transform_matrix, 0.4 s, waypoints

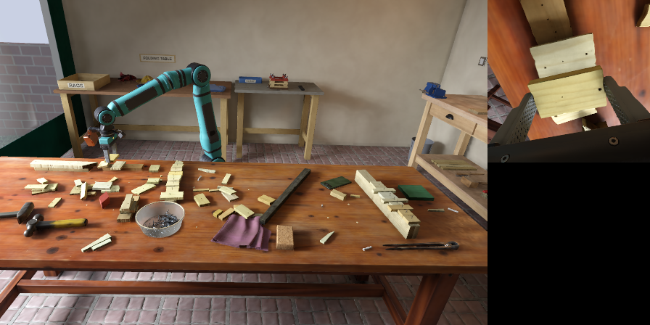R 424 -499 841, 0 0 -100, 100 -1 0, 82. Base. Camera 1891 183 1543, -90 1 -44, 0 100 4
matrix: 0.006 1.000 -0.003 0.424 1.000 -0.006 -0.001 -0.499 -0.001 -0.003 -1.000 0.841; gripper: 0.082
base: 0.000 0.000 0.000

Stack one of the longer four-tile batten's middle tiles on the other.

matrix: 0.006 1.000 -0.003 0.424 1.000 -0.006 -0.001 -0.471 -0.001 -0.003 -1.000 0.820; gripper: 0.072
